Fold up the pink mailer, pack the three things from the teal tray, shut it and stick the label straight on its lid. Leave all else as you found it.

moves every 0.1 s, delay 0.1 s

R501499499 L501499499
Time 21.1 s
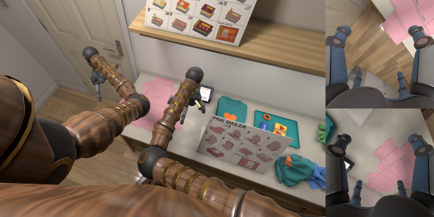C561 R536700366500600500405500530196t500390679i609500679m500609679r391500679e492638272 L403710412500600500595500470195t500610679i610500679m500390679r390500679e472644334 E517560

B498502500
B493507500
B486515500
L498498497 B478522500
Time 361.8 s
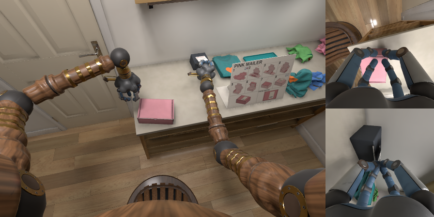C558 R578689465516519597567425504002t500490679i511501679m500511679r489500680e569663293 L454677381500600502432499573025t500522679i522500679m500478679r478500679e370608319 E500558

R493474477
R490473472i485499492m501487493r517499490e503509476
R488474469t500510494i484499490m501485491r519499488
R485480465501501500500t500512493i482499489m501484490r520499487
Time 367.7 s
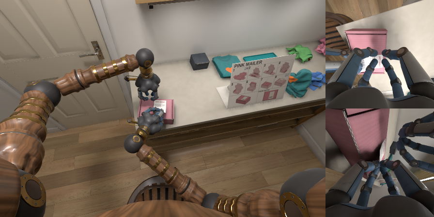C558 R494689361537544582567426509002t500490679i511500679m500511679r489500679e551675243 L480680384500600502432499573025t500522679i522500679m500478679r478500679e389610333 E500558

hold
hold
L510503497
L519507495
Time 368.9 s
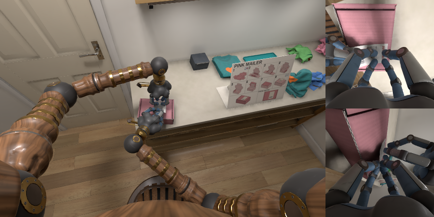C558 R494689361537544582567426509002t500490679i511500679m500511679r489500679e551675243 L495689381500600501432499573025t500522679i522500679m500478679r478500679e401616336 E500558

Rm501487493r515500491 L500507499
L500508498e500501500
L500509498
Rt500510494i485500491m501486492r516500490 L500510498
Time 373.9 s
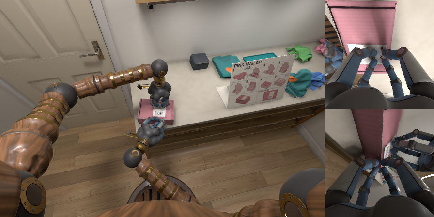C558 R494696348538543582566426509015t500483679i517500679m500517678r483500679e550674228 L496692382500600502432499573026t500523679i523500680m500477680r477501679e402616336 E500558

R501515502 L500505485i504500502m498496502
R502509501 L500506481r497498501
L500506480t500501500m502497501r499498501
Ri504499502 L500506480t500499499i503499501m503497501r501498500
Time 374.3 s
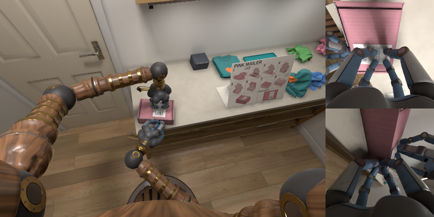C558 R494701348538543582566426509015t500483679i515500678m500517678r483500679e550674227 L495691377500600503432498573032t500528682i523501680m497476680r472500681e400618334 E500558

L500506481t500497499r502498500
Ri505499502 L500506481t500497499i502499500m502499500r503498499
L500505482t500497499i501499500m502500500r503497499
Ri506499502 L500504482t500497499i500499500m502500500
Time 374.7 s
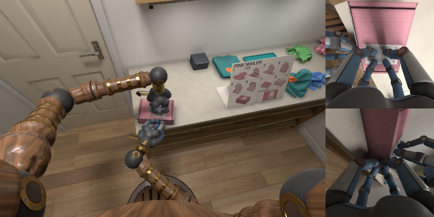C558 R494701348537543582567426509015t500483679i515500678m500517678r483500679e550674227 L495692369500600503432498573029t500525680i524500680m499476680r476500680e398620332 E500558

Ri506499503 L500504484i500499500m502500500r502498500
Ri506499503 L500503489t500498499i500499500m501500500r502499500
Ri507499503 Li500499500m501500500r501499500
Ri507499503
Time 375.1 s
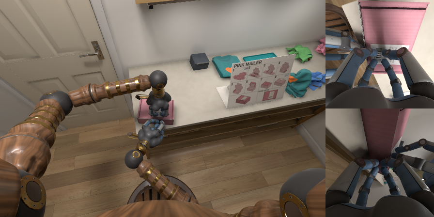C558 R494701348537544582567426509015t500483679i515500678m500517678r483500679e550674227 L495692365500600503432498573025t500522679i523500679m500477679r479499679e396621330 E500558

Ri507499504
R501498499t500497500i511499504m500503500r497500500 L501501498t500503500i503500500m500497500r497500500
R506494492t500492500i516499503m500507500r492500500 L500493498r496500500
R512488484500499501500i517500503 L497483498i504500500m500496500r495500500
R518482479499496502500i508501500e512492462 L489476497i501500500m500499500r498501500
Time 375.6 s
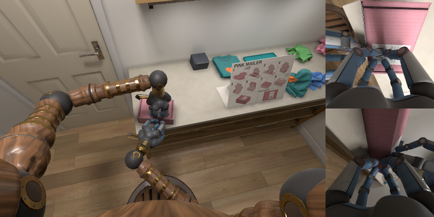C558 R495700347537544582567426509021t500479679i524499680m500520678r480500678e551673224 L495691364500600502432499573028t500524679i525500679m501476679r477499679e396621330 E500558

R522480480499491502500i497501498e521490458 L482476496i499500500
R523482488500486502500i493501498e528488457 L476481497m499501500e477489494
R523484497500482503500e529486460 L473487496e475490491
R522485502500481504500 L471489497
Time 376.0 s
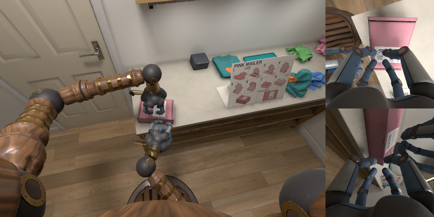C558 R503692340524546585567429520030t500475679i528500679m500524678r475500679e559669206 L487682364500600502432498573030t500524679i525500679m500474679r475500679e389617329 E500558

R522485502501480504500 L471489497
R522485502502480504500 L471489495
R522485501502481505500 L472489495
R521486502502482504500 L474490496
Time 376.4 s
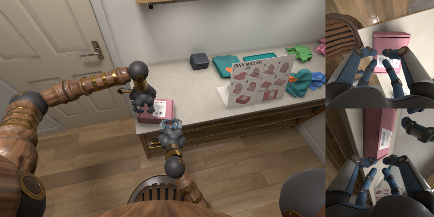C558 R511686341495547588562432539030t500475679i525500679m500524678r475500679e573662192 L474677362500600502432499573030t500524679i525500679m500475679r475500679e377614323 E500558

R520487503502484504500 L476491497
R519488503502484504500 L477491497
R525485505502486503500 L474490496
R533481508501489503500 L468488495
